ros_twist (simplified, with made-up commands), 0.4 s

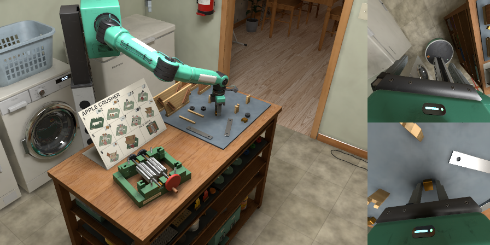R 624 -429 32, 1 0 -100, -5 -100 0, 37. L 352 279 429, -1 0 -100, 0 -100 0, 110. Base. Camera 69 -2018 1138, 18 80 -58, 98 -22 0

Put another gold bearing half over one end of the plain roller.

right_twist: {linear: {x: 0.000, y: 0.000, z: 0.000}, angular: {x: 0.00, y: 0.00, z: 0.00}}
right_gripper: {position: 0.012}
left_twist: {linear: {x: 0.000, y: 0.000, z: 0.000}, angular: {x: 0.00, y: 0.00, z: 0.00}}
left_gripper: {position: 0.110}
cmd_vel: {linear: {x: 0.000, y: 0.000}, angular: {z: 0.000}}
